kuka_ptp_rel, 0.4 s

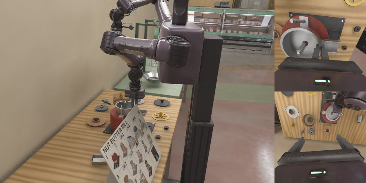R joints -18 138 41 124 -70 44 157, 386 -220 457, 0 0 -100, 0 100 0, 110. L joints 94 -14 -118 103 -60 -3 -76, 262 -96 145, 0 0 -100, -98 20 0, 6. Torso joints 819. Base. Camera 187 1230 780, 4 -93 -37, -100 -6 3

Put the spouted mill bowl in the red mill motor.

R: PTP_REL {A1 0.04, A2 -0.01, A3 0.04, A4 0.06, A5 -0.01, A6 0.01, A7 0.06}
L: PTP_REL {A1 0.02, A2 0.00, A3 0.00, A4 0.07, A5 0.01, A6 -0.03, A7 0.06}
L: GRIP(30.5)
